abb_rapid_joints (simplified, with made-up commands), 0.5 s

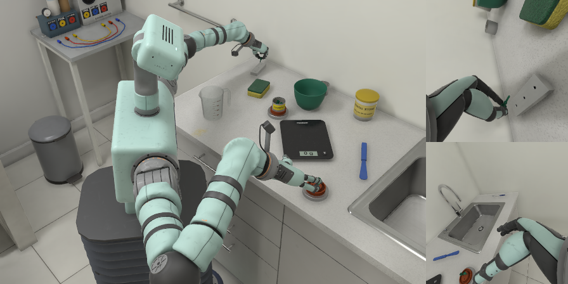R joints 12 102 27 143 -122 80 -62, 395 -242 296, 49 68 -54, 65 -70 -29, 81, tips 13 -10 103, 18 89 104, 3 90 105. L joints 38 83 -38 43 126 -44 -64, 498 745 57, 18 50 -85, -94 34 0, 1, tips 13 -29 105, 13 -48 106, 5 -37 58. Torso joints 266. Base. Camera 127 -990 1031, 6 77 -64, 99 -11 -4
T_ROB_R: MoveAbsJ [12.2,101.6,27.2,142.7,-122.0,80.2,-61.6], v10, fine, tool0;
T_ROB_R: g_MoveTo 80.6;
T_ROB_R: Set_thumb [12.6,-10.3,103.3];
T_ROB_R: Set_index [17.8,89.0,104.3];
T_ROB_R: Set_middle [3.4,89.6,105.3];
T_ROB_L: MoveAbsJ [37.7,83.3,-38.0,43.3,126.1,-44.1,-63.8], v10, fine, tool0;
T_ROB_L: g_MoveTo 1.1;
T_ROB_L: Set_thumb [12.7,-28.5,104.9];
T_ROB_L: Set_index [13.3,-48.0,106.0];
T_ROB_L: Set_middle [5.0,-36.5,57.8];
Set_torso [265.5];
Set_base [0.0,0.0,0.0];

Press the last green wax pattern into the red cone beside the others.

T_ROB_R: MoveAbsJ [12.2,101.5,27.5,142.6,-121.9,80.5,-61.8], v10, fine, tool0;
T_ROB_L: MoveAbsJ [40.5,88.0,-44.0,49.0,127.0,-42.9,-58.8], v50, fine, tool0;
T_ROB_L: g_MoveTo 0.0;
T_ROB_L: Set_thumb [13.4,-33.5,103.7];
T_ROB_L: Set_index [14.3,-44.1,104.3];
T_ROB_L: Set_middle [5.0,-36.4,57.8];
Set_base [0.1,-0.1,0.0];
